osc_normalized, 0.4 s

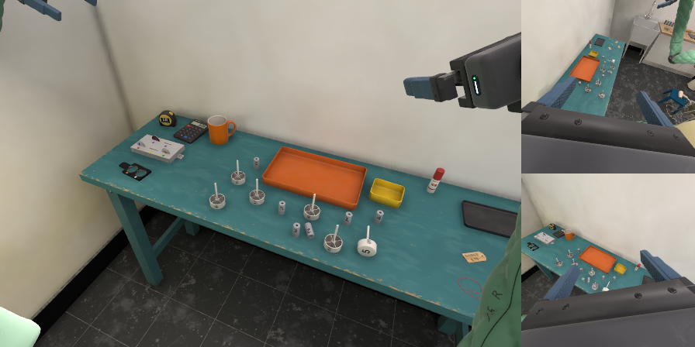R 511 -663 1401, 87 27 -42, 43 -83 36, 110. L 718 100 1368, 5 -89 -46, -100 -4 -3, 110. Camera 100 -542 1541, 72 22 -66, 30 -95 0

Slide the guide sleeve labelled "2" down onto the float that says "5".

[0.092, 0.070, -0.186, -0.009, 0.088, -0.014, -1.00, 0.010, -0.158, -0.113, -0.033, -0.023, 0.027, -1.00]
